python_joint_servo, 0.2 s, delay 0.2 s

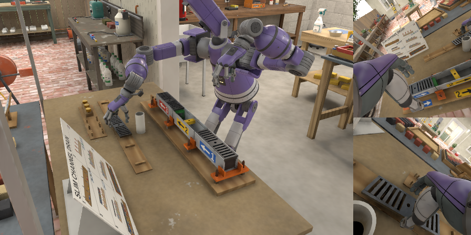R joints 115 26 -95 70 54 -68 72, 692 -138 41, 0 0 -100, 95 -30 0, 71, tips 15 3 124, 24 90 126, 7 89 125, -10 40 66. L joints 147 74 -82 106 92 -88 25, 479 322 318, 0 1 -100, -99 17 0, 71, tips 15 -4 125, 24 -90 125, 6 -90 126, -10 -40 66. Torso joints 396. Base. Camera 1377 929 728, -63 -61 -47, -70 72 0
right.servo_j([2.005, 0.445, -1.657, 1.224, 0.934, -1.183, 1.257])
right.gripper.move(0.071)
right.move_thumb(0.015, 0.003, 0.124)
right.move_index(0.024, 0.090, 0.126)
right.move_middle(0.007, 0.089, 0.125)
right.move_ring(-0.010, 0.040, 0.066)
left.servo_j([2.573, 1.284, -1.432, 1.858, 1.613, -1.530, 0.428])
left.gripper.move(0.071)
left.move_thumb(0.015, -0.004, 0.125)
left.move_index(0.024, -0.090, 0.125)
left.move_middle(0.006, -0.090, 0.126)
left.move_ring(-0.010, -0.040, 0.066)
torso.move(0.396)
base.move(0.000, 0.000, 0.000)

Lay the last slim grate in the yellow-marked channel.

right.servo_j([1.984, 0.442, -1.660, 1.217, 0.916, -1.167, 1.266])
right.move_middle(0.007, 0.090, 0.125)
right.move_ring(-0.010, 0.040, 0.065)
left.gripper.move(0.072)
left.move_thumb(0.015, -0.003, 0.125)
